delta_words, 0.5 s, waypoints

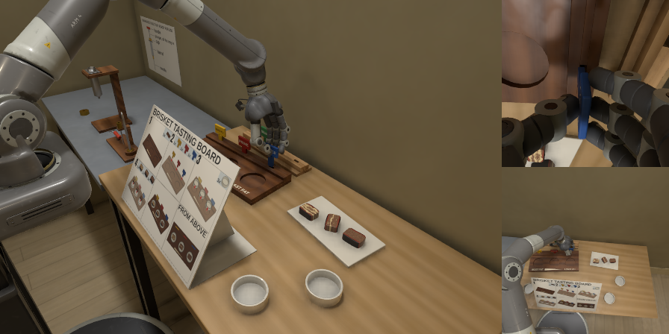R 56 545 951, 23 97 -13, 68 -7 73, 4, tips 0 -16 175, 30 11 178, 0 11 178, -30 10 178. Base. Camera 651, -1 54 84, 100 1 0

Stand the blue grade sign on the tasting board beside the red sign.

R right 3 down 7 cw 3 tipleft 1 close 4t500507497i500497499m500498498r500496498 B500500500
